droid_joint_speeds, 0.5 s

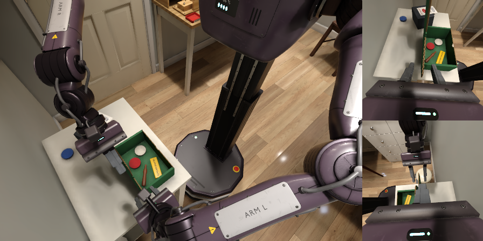R joints 78 37 -97 87 -43 12 -123, 540 -25 282, 8 61 -79, 99 -13 0, 0. L joints 60 25 -90 54 -49 29 -160, 531 45 155, -10 -70 -71, -99 13 0, 45. Torso joints 945. Base. Camera 581 218 801, -43 -37 -83, -68 73 3

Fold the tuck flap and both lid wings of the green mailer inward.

[0.00, 0.00, 0.00, 0.00, 0.00, 0.00, 0.00, 1.00, -0.01, 0.01, 0.01, 0.01, 0.01, -0.01, -0.01, 1.00, 0.000, 0.000, 0.000, 0.000]
